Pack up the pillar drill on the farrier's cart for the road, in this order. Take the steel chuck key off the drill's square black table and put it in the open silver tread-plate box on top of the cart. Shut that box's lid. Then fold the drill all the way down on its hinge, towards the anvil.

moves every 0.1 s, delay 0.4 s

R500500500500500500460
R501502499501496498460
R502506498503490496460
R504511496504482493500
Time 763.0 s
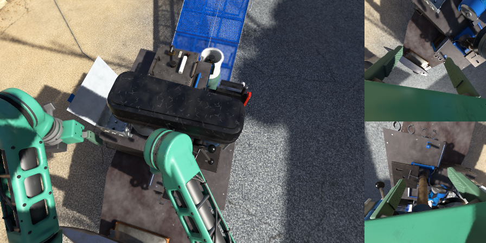C568 R489650265499600501402499482104e533608183 L416639281501600501599499516104e428608192

R506513494505477491460
R507514494505474489460
R507513494505472488460
R506513494505472488460
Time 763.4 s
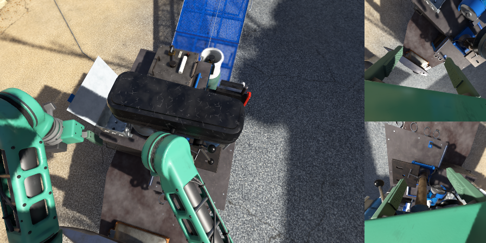C568 R490651265502600503404503473095e533608182 L416639281501600501599499516104e428608192

R506511495505472488460
R507511495504472487500
R506510496504473486500e509499486
R506510497504473485500e509499487
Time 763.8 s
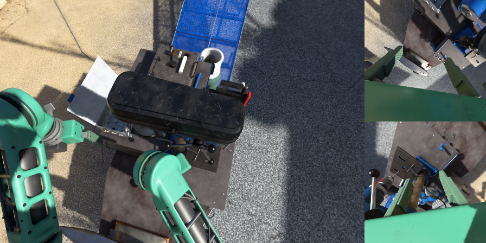C568 R493656262514598513421519442059e535609177 L416639281501600501599499516104e428608192

R506509498504473485500e510499487
R506509499503473485500e511500487 Le500501500
R506509499503473485500
R505510500503473485500
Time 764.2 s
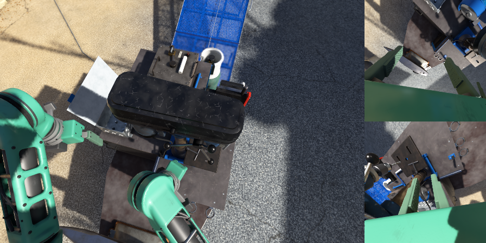C568 R495661260524593526453535419024e538611171 L416639281501600501599499516104e428609192

R505510501502474485500
R505510503502474484500
R506511503502474484500e512507489
R507512503502474483500e513512488 Le500501501
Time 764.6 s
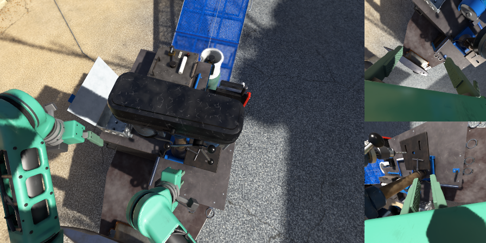C568 R497665260531586541494544411024e542611166 L416640281501600501599499516104e428609192

R507513504501473483500
R506514505500474483500
R507515505500474483500
R508517505500475482500
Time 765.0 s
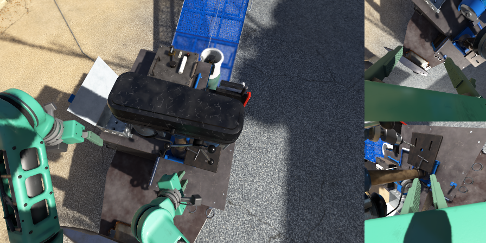C568 R500669261531578554535543417024e547611162 L416639281501600501599499516104e428608192

R509519505500475482500
R510520507499476483500
R511522507498477483500
R511523510499480485500
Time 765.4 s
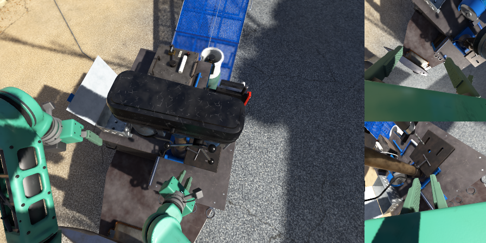C568 R502673263527571565571530437024e551613157 L416638281501600501599499516104e428608192

R510526514499484487500
R509524517500490492500
R506519519500495496500
R504512514
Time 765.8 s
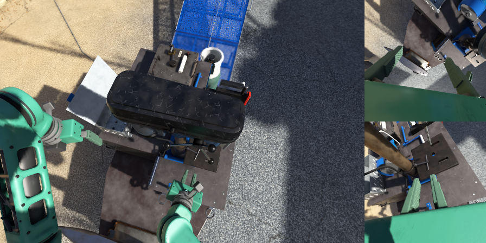C568 R506681266521566572593510464024e554613153 L416638281501600501599499516104e428608192

R502506507
hold
hold
hold
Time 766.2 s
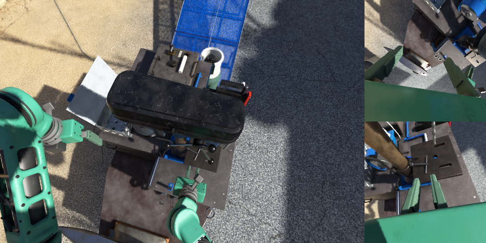C568 R509690272519564574597500476024e551616154 L416638281501600501599499516104e428608192

R502506508
R505514515
R507520521500499500500
R507521521
R506519519
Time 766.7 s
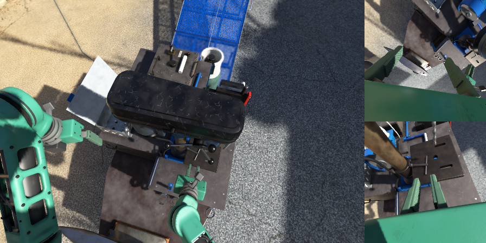C568 R510691273519564574597500476024e550616155 L416638281501600501599499516104e428608192

R505515516500499501500
R503511513
R503508509
R501504505
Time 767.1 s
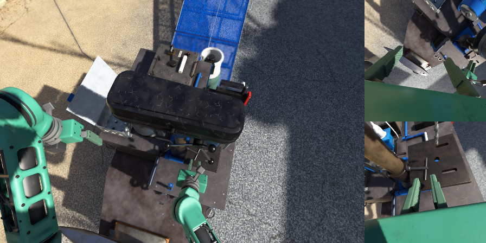C568 R512698280518564574597500477024e546619159 L416638281501600501599499516104e428608192

R500501501
hold
hold
hold
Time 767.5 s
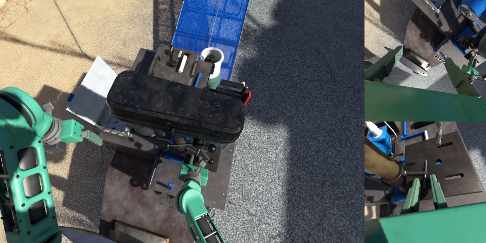C568 R514702285517564574597500477024e543621163 L416638281501600501599499516104e428608192

hold
R500501501500500500476
R500501502
hold
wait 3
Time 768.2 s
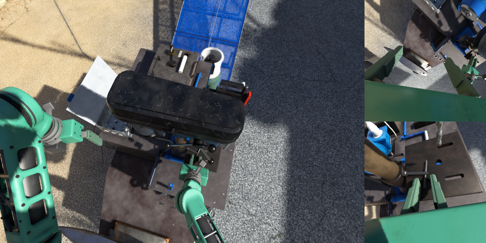C568 R514703286517564575597500477024e543621163 L416638281501600501599499516104e428608192

R501500500
hold
hold
hold
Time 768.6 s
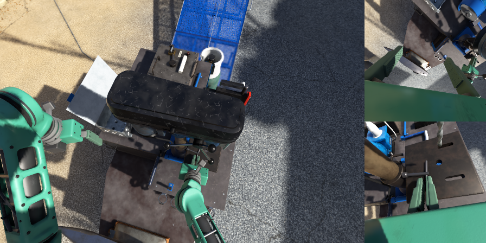C568 R514703286517564575597500477006e543621164 L416638281501600501599499516104e428608192

R498495494
R497490487
R494489476
R492492466
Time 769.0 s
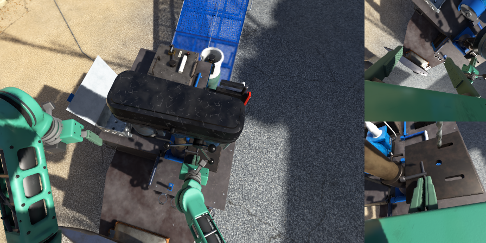C568 R514703286517564575597500477004e543621164 L416638281501600501599499516104e428608192

R488492455
R486491451502498501500
R481489461506491503500
R478488478511484506500
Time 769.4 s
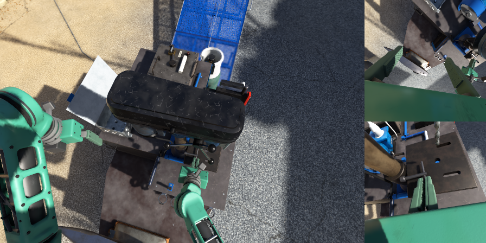C568 R513700281517565574597500477004e545620160 L416638281501600501599499516104e428608192

R482488495513480509500
R490489505513480510500
R503490510512482511500
R515491511511485511500
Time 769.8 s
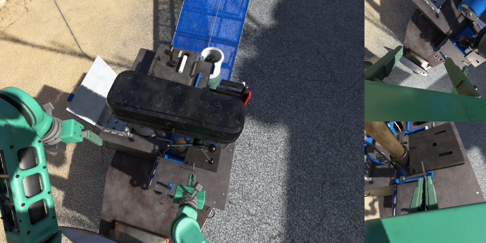C568 R507696264513562577598502482004e555617151 L416638281501600501599499516104e428608192

R529490511510489510500
R539488511509493509500e460515471
R549484511510496507500
R557481510511499505500
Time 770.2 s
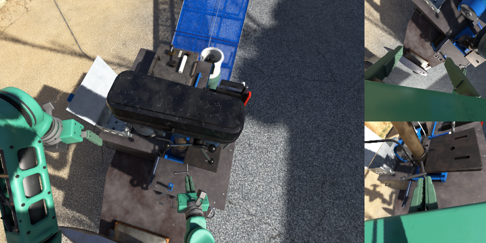C568 R503692264485548586598516509004e559616141 L416638281501600501599499516104e428608192

R562482506509500502500
R564485504507501500500
R565488500505502498500
R564490497503503496500
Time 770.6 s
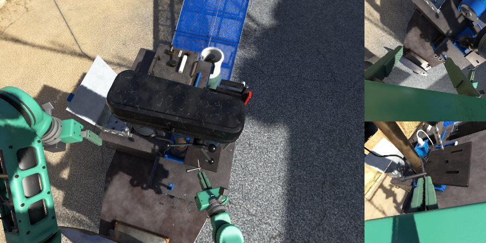C568 R517687268469534589594526523004e544620130 L416637281501600501599499516104e428607192

R564494493499503494500
R564498491495502493500
R565500489490502492500
R565502488487502492500
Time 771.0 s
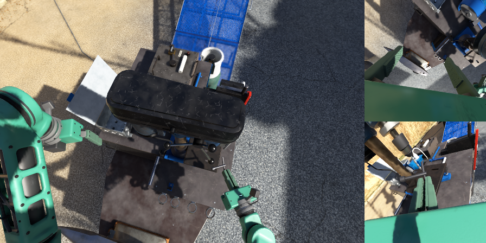C568 R542681270469524592594525525004e526622136 L416637281501600501599499516104e428607192

R564503486483503492500
R564503485480504491500
R561500486479505491500
R556498487480506491500
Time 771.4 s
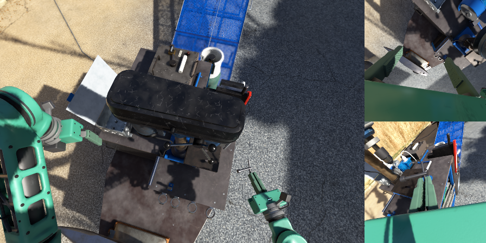C568 R567679266474531592596518521004e520624148 L416637281501600501599499516104e428607192

R548494489482506492500
R542492490485507493500
R536491492488506494500
R529492493490506495500
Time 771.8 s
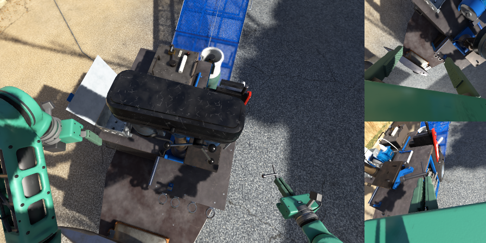C568 R592680260483555582599511513004e525625157 L416637281501600501599499516104e428607192

R518494497494504496500
hold
R500500500
hold
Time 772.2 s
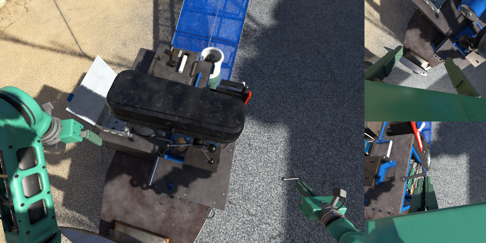C568 R609678256496572570600503503004e532625162 L416637281501600501599499516104e428607192

hold
B500499501
B500497504
B501494509
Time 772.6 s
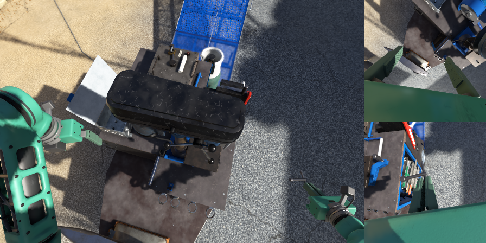C568 R614676255501575566600500499004e533624163 L416637281501600501599499516104e428607192

B502491515
B502488520
B503485525
B503482530
B504479535
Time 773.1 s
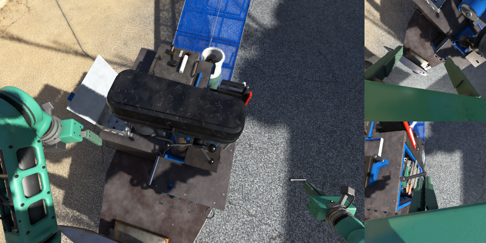C568 R613676255501575566600500499004e533624163 L416637281501600501599499516104e428607192

B504476539
B505473543
B506470548
B507468553
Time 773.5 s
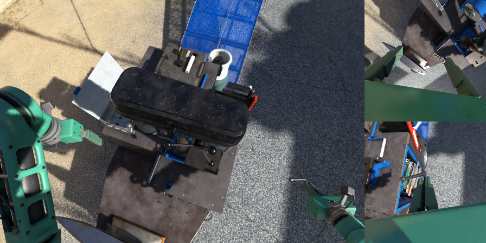C568 R613676255501575566600500499004e533624163 L416637281501600501599499516104e428607192

B507466556
B508464559
B508461564
B509459568
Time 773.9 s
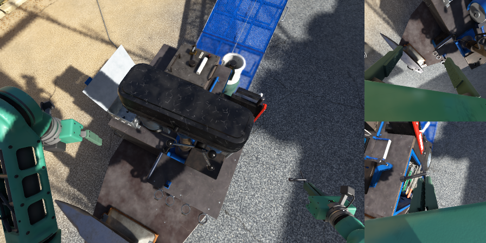C568 R613676255501575566600500499004e533624163 L416637281501600501599499516104e428607192

B509457571
B510455574
B510453576
B511451579
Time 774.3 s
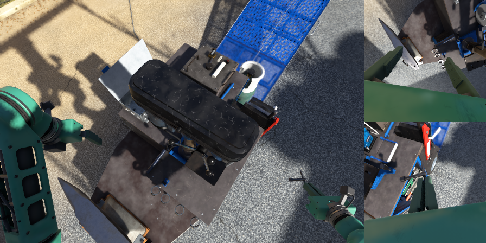C568 R613676255501575566600500499004e533624163 L416637281501600501599499516104e428607192

B512450581
B512449584
B512449585
B512448587
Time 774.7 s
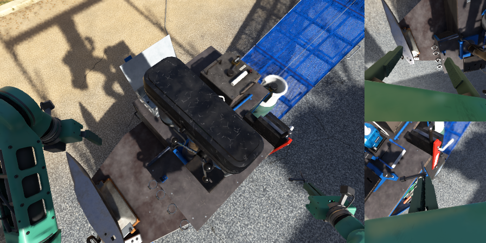C568 R613676255501575566600500499004e533624163 L416637281501600501599499516104e428607192

B513447587
B513446589
B513446589
B513446589
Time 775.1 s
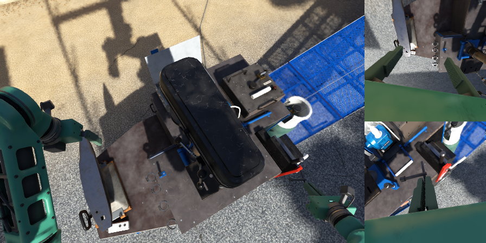C568 R613676255501575566600500499004e533624163 L416637281501600501599499516104e428607192

B513446589
B513445590
B512446589
B512447588
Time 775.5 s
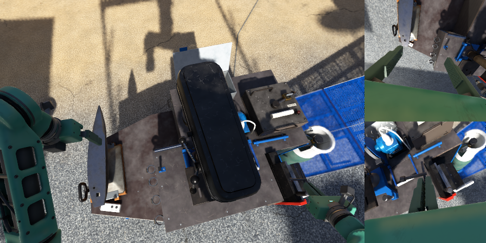C568 R614676255501575566600500499004e533624163 L416637281501600501599499516104e428607192

B512448587
B513448586
B512448584
B511450581
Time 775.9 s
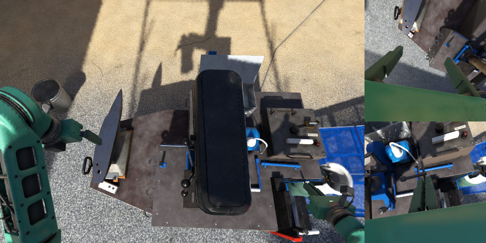C568 R614676255501575566600500499004e533624163 L416637281501600501599499516104e428607192

B511452579
B511454577
B510455575
B509456571
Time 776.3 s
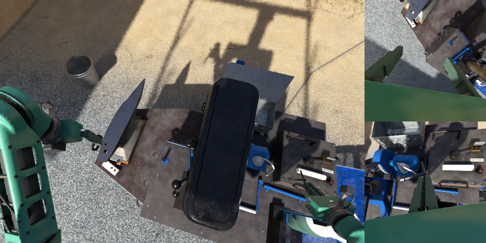C568 R614676255501575566600500499004e533624163 L416637281501600501599499516104e428607192

B509458567
B509460565
B508463561
B507466557
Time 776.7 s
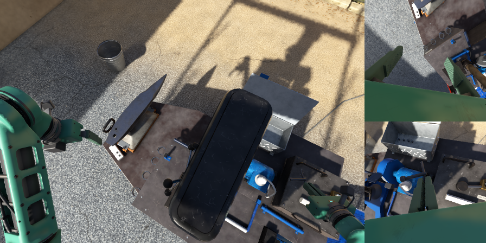C568 R614676255501575566600500499004e533624163 L416637281501600501599499516104e428607192

B506468553
B506471548
B505473544
B505476540
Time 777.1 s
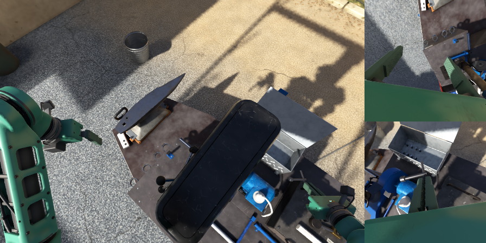C568 R614676255501575566600500499004e533624163 L416637281501600501599499516104e428607192

B504478536
B503481530
B503484525
B502488520
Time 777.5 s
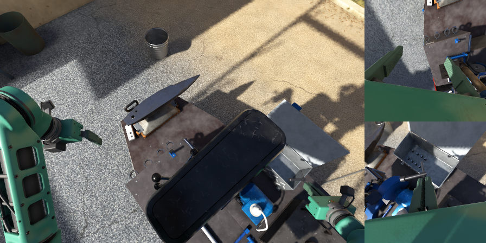C568 R614676255501575566600500499004e533624163 L416637281501600501599499516104e428607192

B502491516
B501494511
hold
hold
